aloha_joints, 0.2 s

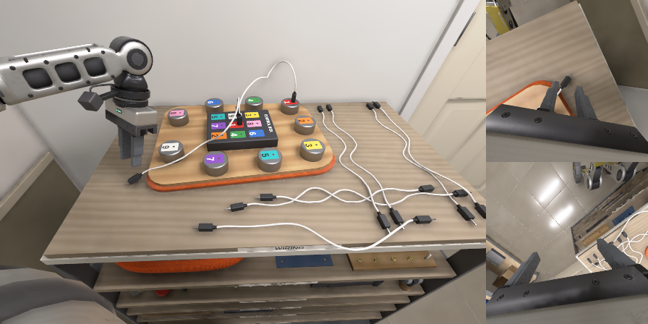R joints -6 115 28 105 -60 101 -154, 343 -381 292, 0 0 -100, 0 100 0, 110. L joints 83 76 -85 99 94 -110 13, 335 423 89, -37 6 -93, 19 98 -1, 32. Torso joints 346. Base. Head 26 43. Camera 114 36 424, 65 32 -69, 44 -90 0
[1.451, 1.331, -1.485, 1.737, 1.636, -1.916, 0.230, 0.29, -0.111, 2.015, 0.484, 1.831, -1.041, 1.771, -2.692, 1.00, 0.346, 0.000, 0.000, 0.000, 0.454, 0.759]

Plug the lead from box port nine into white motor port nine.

[1.458, 1.331, -1.493, 1.755, 1.625, -1.914, 0.701, 0.29, -0.111, 2.015, 0.484, 1.831, -1.041, 1.771, -2.692, 1.00, 0.346, 0.000, 0.000, 0.000, 0.454, 0.759]
